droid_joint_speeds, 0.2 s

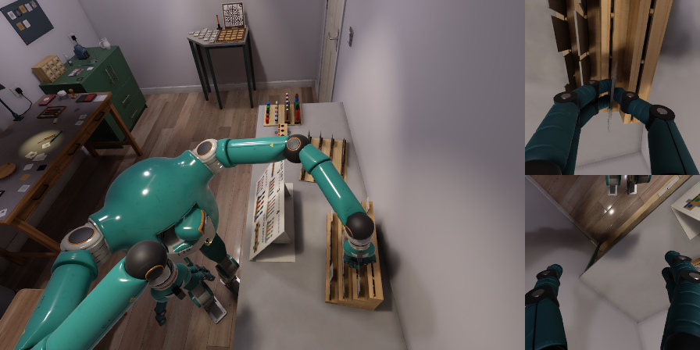R joints 105 57 -50 112 115 -110 -5, 352 -119 366, 0 0 -100, 0 100 0, 126, tips 0 -75 146, 12 74 147, -12 74 147. L joints 107 58 -106 64 -73 70 57, 622 329 183, 16 9 -98, 83 52 18, 0, tips 0 8 144, 12 -6 146, -12 -6 146. Torso joints 477. Base. Camera 664 -84 1041, -49 43 -76, 73 68 -8

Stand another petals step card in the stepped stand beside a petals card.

[0.00, 0.00, 0.00, 0.00, 0.00, 0.00, 0.00, 0.00, 0.000, 0.000, 0.000, 0.000, 0.000, 0.000, 0.000, 0.000, 0.000, 0.00, 0.00, 0.01, -0.01, 0.01, 0.02, 0.01, 1.00, 0.000, 0.000, 0.000, 0.000, 0.000, 0.000, 0.000, 0.000, 0.000, 0.000, 0.000, 0.000, 0.00]
